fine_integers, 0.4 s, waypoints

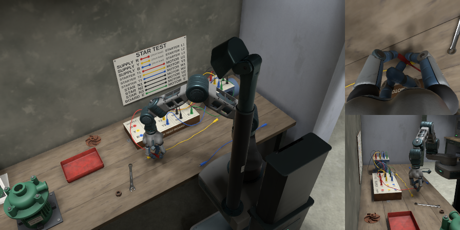R 443 264 813, -7 -3 -100, 92 37 -8, 0, tips 0 -30 162, 22 0 160, 0 -24 98, -1 0 148. Base. Camera -532 624 2006, 67 -32 -67, -49 -87 -7
44286,26436,81276,-17333,-25667,986,0,0,-2970,16159,2241,0,16020,0,-2372,9812,-101,0,14821,0,0,0

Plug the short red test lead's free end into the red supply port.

44284,26435,81270,-17331,-25668,986,0,0,-158,15338,561,0,15311,0,-2389,9792,965,0,14001,-3,2,-1
